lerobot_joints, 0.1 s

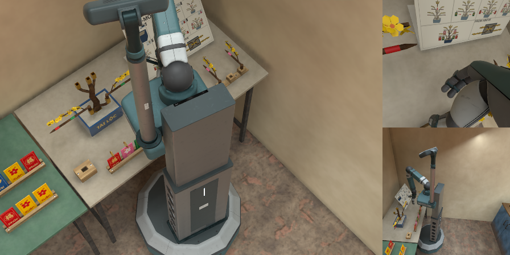R joints 14 59 135 -18 34, 319 -34 179, -34 43 -84, 57 -61 -55, 45, tips 15 17 124, 21 77 125, 4 77 125. Torso joints 880. Base. Camera -903 436 2172, 43 -22 -88, -46 -89 -1
{"j1.pos": 14.5, "j2.pos": 58.6, "j3.pos": 135.2, "j4.pos": -18.4, "j5.pos": 34.0, "grip.pos": 47, "thumb_x.pos": 14.9, "thumb_y.pos": 16.8, "thumb_z.pos": 123.8, "index_x.pos": 21.1, "index_y.pos": 77.2, "index_z.pos": 125.3, "middle_x.pos": 3.6, "middle_y.pos": 77.0, "middle_z.pos": 125.2, "t1.pos": 879.6, "forward.pos": 0.0, "left.pos": 0.0, "turn_left.pos": 0.0}

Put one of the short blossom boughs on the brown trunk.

{"j1.pos": 19.8, "j2.pos": 58.3, "j3.pos": 131.6, "j4.pos": -8.8, "j5.pos": 41.7, "grip.pos": 47, "thumb_x.pos": 14.8, "thumb_y.pos": 17.0, "thumb_z.pos": 123.8, "index_x.pos": 21.1, "index_y.pos": 77.1, "index_z.pos": 125.2, "middle_x.pos": 3.6, "middle_y.pos": 77.1, "middle_z.pos": 125.2, "t1.pos": 879.6, "forward.pos": -0.1, "left.pos": 0.0, "turn_left.pos": 0.0}
